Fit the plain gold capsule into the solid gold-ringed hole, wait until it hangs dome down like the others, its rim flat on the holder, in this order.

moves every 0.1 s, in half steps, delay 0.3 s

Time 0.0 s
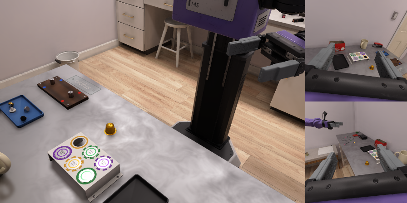C537 R456545459545507411413485454094e470564579 L546554357406507465465496594094e673541413

hold
L489512498505498496500
L469528497512496491500
L444550498520494486500e464558445
L418572499528492479500e443544417
L403588502533488475496e421496393
L395596505534484470500
L396598507532480467495
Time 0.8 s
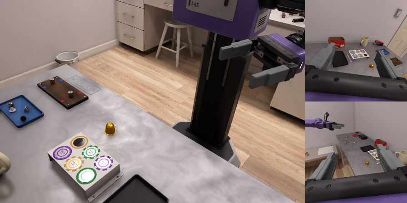C537 R456545459545507411413485454094e470564579 L541558357407513465463491593094e671547410

L395598509530478465500
L393596517530476465495
L389596524528474466500
L389594533525472465496
L389592539523470464500
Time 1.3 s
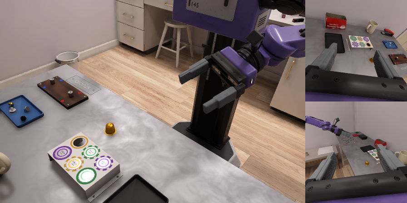C537 R456545459545507411413485454094e470564579 L521576358417540461451480585080e651537388

L389588546521470464496
L389584552518468463500
L389576558515464467496
L390566565511462466500
L391554573508460469495
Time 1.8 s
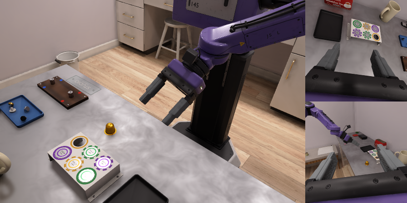C537 R456545459545507411413485454094e470564579 L501594363437563455431482570073e613521376

L395542578505462473500
L405536578503464480500
L425538569501470485500
L447534552499478492500
L471526530
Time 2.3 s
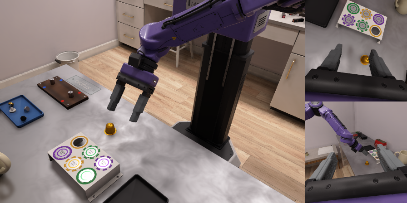C537 R456545459545507411413485454094e470564579 L480605374465576446413495550064e573521384

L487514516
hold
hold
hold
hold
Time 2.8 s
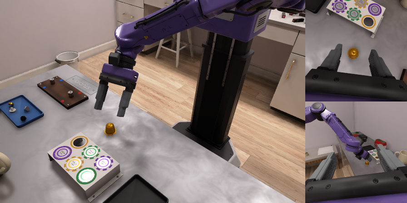C537 R456545459545507411413485454094e470564579 L471610382475577442408500539064e556527395

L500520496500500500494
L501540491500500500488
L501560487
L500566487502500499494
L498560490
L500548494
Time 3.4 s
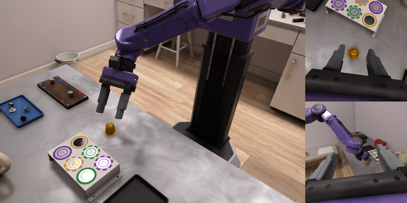C537 R456545459545507411413485454094e470564579 L471613381475577442408500539052e556528395

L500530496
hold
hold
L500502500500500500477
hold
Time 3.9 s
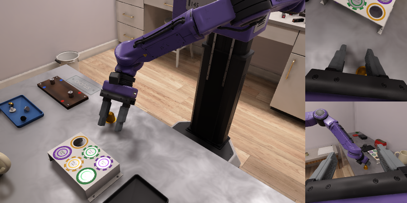C537 R456545459545507411413485454094e470564579 L471623379476578442408500539046e554536396

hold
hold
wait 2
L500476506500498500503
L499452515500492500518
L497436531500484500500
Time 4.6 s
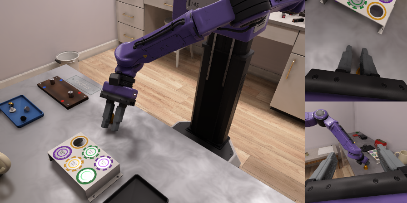C537 R456545459545507411413485454094e470564579 L471624379476578442408500539023e554536396

L496438546500474500514
L495456560500468500500
L494472564500464500509
L495478562499466498500
L496478553499472498500
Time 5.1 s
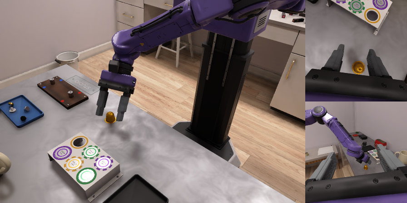C537 R456545459545507411413485454094e470564579 L471615384480578441405500531055e553532398

L498480535500480500500
L501488519500490500500
hold
hold
hold
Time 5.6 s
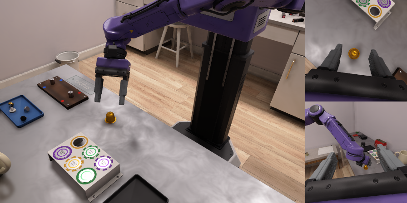C537 R456545459545507411413485454094e470564579 L470611394493578438401500512064e546530407

hold
L499520496500500500494
L499540492500500500488
L500560487
L499566485500500500494
L500560489
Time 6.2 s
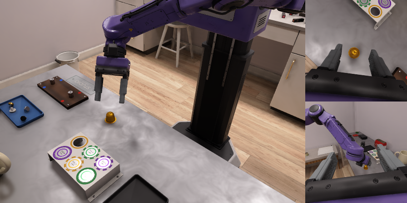C537 R456545459545507411413485454094e470564579 L470611395493578438401500511059e546530408

L501548491
L500532496
hold
hold
L500502500500500500477
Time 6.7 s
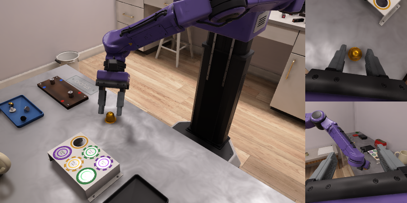C537 R456545459545507411413485454094e470564579 L470622392494578438401500511046e545538408

hold
hold
hold
hold
L500500500500500500494
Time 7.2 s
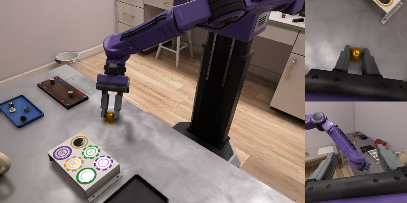C537 R456545459545507411413485454094e470564579 L470624392493578438401500511028e544540409

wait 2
L504490499511496502500
L508480499525494504500
L511472496539490507500
L515474494548488508500
L520480490551486506500
L523488487551486506500
L524494485551486506500
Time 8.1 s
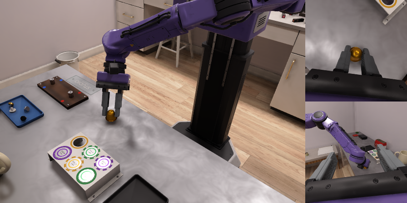C537 R456545459545507411413485454094e470564579 L471622392494583445400498508028e547538405

L526498484552484508500
L526500484552484508500
L528502483554486508500
L527502481553486506500
L527502481551486506500
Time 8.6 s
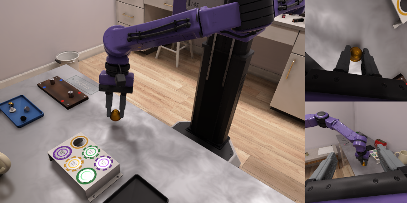C537 R456545459545507411413485454094e470564579 L475619390494597475400493497028e557539393

L525500482551486506500
L526498484552486508500
L526498484552486508500
L525498482552484508500
L525502482551484506500
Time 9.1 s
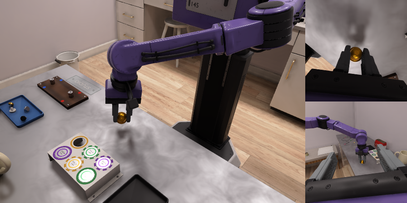C537 R456545459545507411413485454094e470564579 L480620387490599509402492485028e567545385

L525506482551486506500
L523510483551486506500
L522514483548488508500
L519516487541488506500
L515516490532490505500
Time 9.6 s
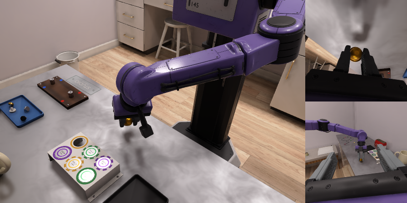C537 R456545459545507411413485454094e470564579 L485620383483588543404495471028e573552382

L509510495520494503500
hold
hold
hold
hold
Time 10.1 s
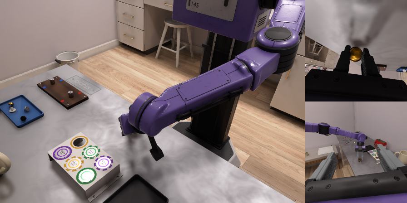C537 R456545459545507411413485454094e470564579 L488623381476575562407500464028e574559383

L500502500500500500514
L500502500500500500506
L500498500
L502484499490500495510
L501470497480500492517
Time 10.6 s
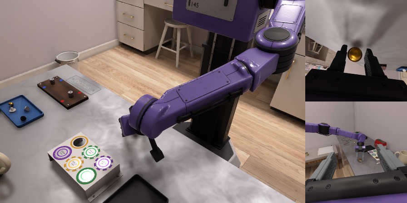C537 R456545459545507411413485454094e470564579 L488623381476574562407500464042e573559384

L501462497468500488500
L500464500460500485506
L500474504455500483500
L498484507453500481505
L497494510450500480500
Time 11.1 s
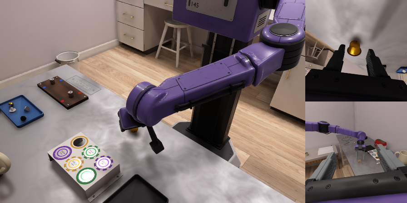C537 R456545459545507411413485454094e470564579 L488619380479581554407500464057e575556382

L496498508450500480500
L495500510450500480500
L495500510450500480500
L495500510450500480500
L497498510450500480500
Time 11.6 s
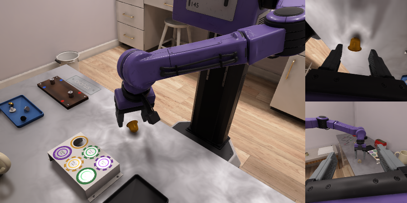C537 R456545459545507411413485454094e470564579 L488617382490596525407500464062e575546380

L497498510451500482500
L497496510451500482500
L497496510450500480500
L495496510450500480500
L495494510450500480500
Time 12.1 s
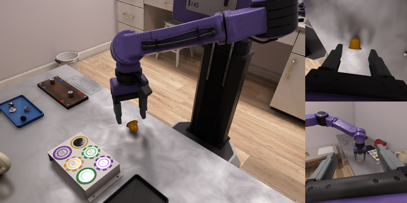C537 R456545459545507411413485454094e470564579 L487617384503600493407500464062e567539385

L495494510450500480500
L497492510451500482500
L497492510453500481500
L497492510460500485500
L496494508467500487500
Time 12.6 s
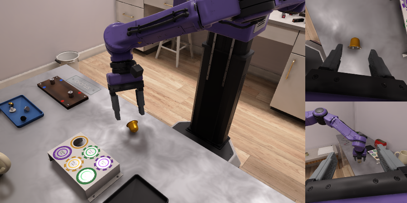C537 R456545459545507411413485454094e470564579 L486616386515591461407500464062e556534394

L498494505478500491500
hold
hold
hold
hold
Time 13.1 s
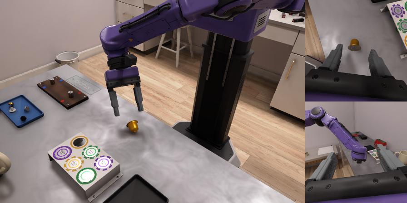C537 R456545459545507411413485454094e470564579 L486615387523577441407500464062e547533406

hold
L503522497500492500493
L508542493500484500485
L511558489500484500500
L510556488500488500500
L507540491
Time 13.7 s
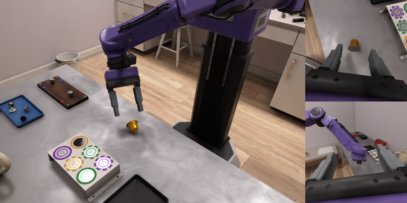C537 R456545459545507411413485454094e470564579 L486616387524576440407500462062e546534407

hold
hold
L500502500501500502485
hold
L500500500
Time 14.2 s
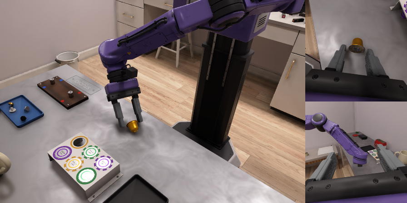C537 R456545459545507411413485454094e470564579 L487624385528576442410500456047e545541408

hold
L502500499500500500494
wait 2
L497478497507494506500
L492456495511488513500
L485434489517482523500
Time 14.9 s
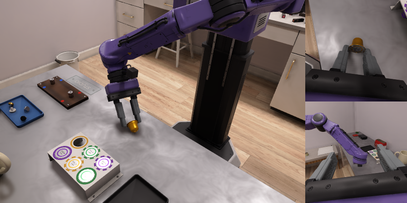C537 R456545459545507411413485454094e470564579 L487624385528577442410500456036e545541408

L480428486521478528500
L476434481525476533500
L473446478528474534500
L469460473528474534500
L465472470526472535500
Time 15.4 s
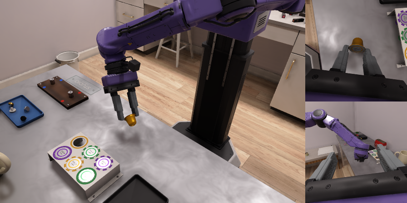C537 R456545459545507411413485454094e470564579 L485616384524583450414495450036e548536403

L464482471526472535500
L463490469526472535500
L463494469526474535500
L462496467526474535500
L462496467527474537500
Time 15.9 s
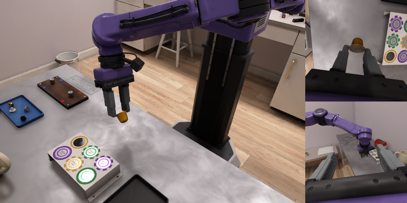C537 R456545459545507411413485454094e470564579 L479608379510595471428487432036e554534396

L462496467527474537500
L461496465527472537500
L461494465526474535500
L460494466526472535500
L460494466526474535500
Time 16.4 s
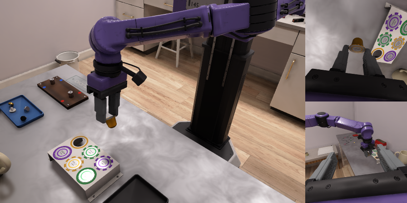C537 R456545459545507411413485454094e470564579 L471607373490599489445485418036e558539391

L460494466527472537500
L461494465527474537500
L461492465526474535500
L464492466525476533500
L468492471521478528500
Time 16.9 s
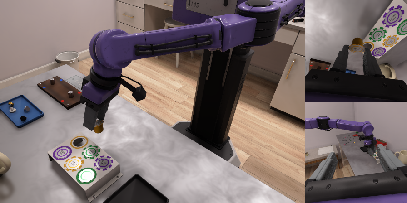C537 R456545459545507411413485454094e470564579 L463606367469595502464490407036e561545390

L474494476517482523500
L483496483510488515500
hold
hold
hold
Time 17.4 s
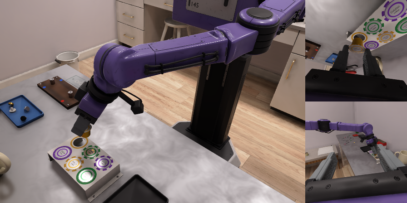C537 R456545459545507411413485454094e470564579 L457605361450586510479499402036e561550390

hold
L494502502500490500500
L488504502500482500500
L482510503500472500500
L479516501500468500500
L483530500500472500500
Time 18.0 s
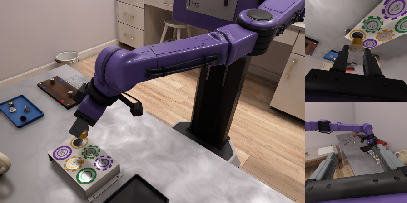C537 R456545459545507411413485454094e470564579 L456605360447585510482500402036e561551390

L487540499500480500500
L494544500500488500500
L497542499
L500536500
L500528500
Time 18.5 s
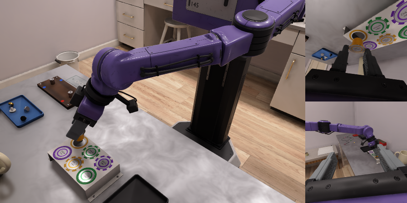C537 R456545459545507411413485454094e470564579 L453609360447585500499500400036e559552392

hold
L500508500
hold
hold
hold
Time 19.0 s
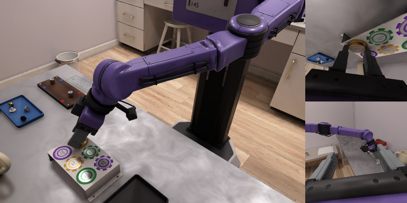C537 R456545459545507411413485454094e470564579 L452615360447585499502500400036e558555394

L502500499500500500514
L502500499500500500507
hold
L500500500
L500496500
L504478500
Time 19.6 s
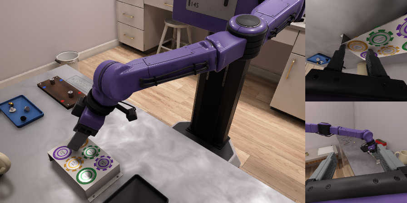C537 R456545459545507411413485454094e470564579 L453616360447585499502500400042e558556394

L513454500500500500515
L525428499
L537410501500500500518
L545404500
L546406502500500500518
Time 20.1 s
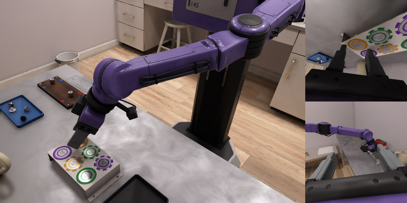C537 R456545459545507411413485454094e470564579 L453613360447585499502500400058e559555392

L541418502
L533434503
L522456500
hold
hold
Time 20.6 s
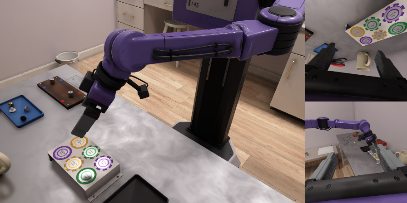C537 R456545459546507411413485454094e470564579 L460596360447585498502499400094e571546382

hold
hold
hold
hold
hold
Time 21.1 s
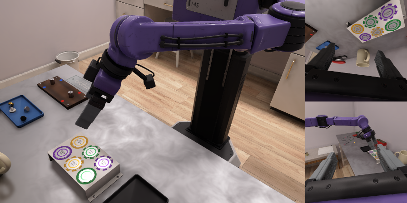C537 R456545459545507411413485454094e470564579 L463591360447585499502500400094e574544381

hold
hold
hold
hold
hold
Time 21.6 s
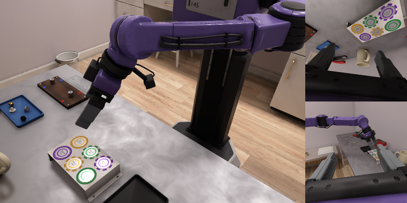C537 R456545459545507411413485454094e470564579 L463591360447585499502500400094e574544381

hold
hold
hold
hold
hold
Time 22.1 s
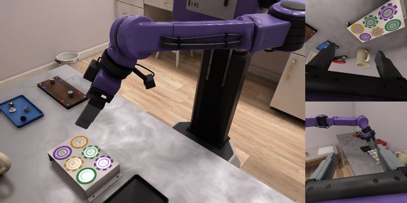C537 R456545459545507411413485454094e470564579 L463591360447585499502500400094e574544381

hold
hold
hold
hold
hold
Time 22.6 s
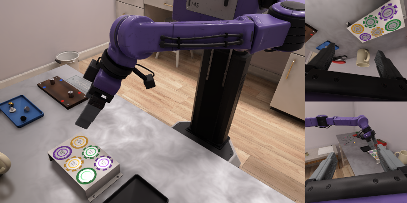C537 R456545459545507411413485454094e470564579 L463591360447585499502500400094e574544381

hold
hold
hold
hold
hold
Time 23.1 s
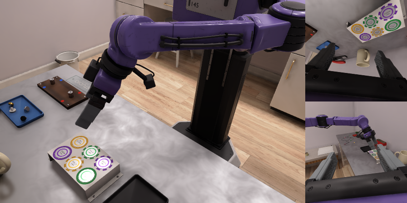C537 R456545459545507411413485454094e470564579 L463591360447585499502500400094e574544381

hold
hold
hold
hold
hold
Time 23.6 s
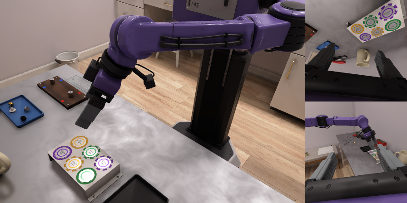C537 R456545459545507411413485454094e470564579 L463591360447585499502500400094e574544381

done
